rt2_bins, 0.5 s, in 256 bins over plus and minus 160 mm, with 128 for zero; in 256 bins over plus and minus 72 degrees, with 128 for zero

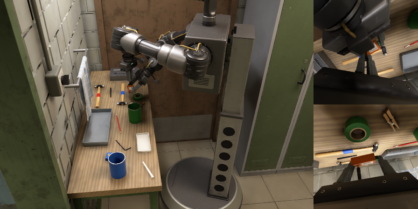R 481 -59 85, 64 36 -68, -49 87 0, 69. L 495 -77 136, 0 -1 -100, 26 96 -1, 7. Base. Camera -58 1333 971, 22 -80 -56, -97 -26 -1

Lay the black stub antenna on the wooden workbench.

0 128 128 128 128 128 128 118 128 128 135 128 128 128 255 128 128 128
